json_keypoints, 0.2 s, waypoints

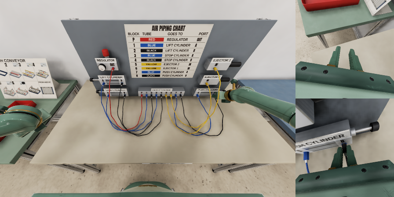R 640 -488 876, 67 1 -74, 0 -100 -1, 13. L 375 526 956, 33 59 -74, 87 -49 -1, 25. Base. Head 0 47. Camera 141 0 1386, 68 0 -73, 0 -100 0
{"right": {"points": [558.7, -489.3, 964.4, 639.7, -472.0, 876.0, 639.7, -504.6, 875.6]}, "left": {"points": [335.3, 454.8, 1044.0, 394.2, 514.6, 955.3, 355.1, 536.8, 955.7]}, "base": [0.0, 0.0, 0.000], "head": [0.001, 0.822]}

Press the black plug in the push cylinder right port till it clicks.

{"right": {"points": [562.0, -489.1, 963.8, 643.0, -478.2, 875.4, 643.0, -498.4, 875.2]}, "left": {"points": [335.3, 454.8, 1043.9, 394.3, 514.6, 955.3, 355.2, 536.8, 955.7]}, "base": [0.1, 0.0, 0.000]}
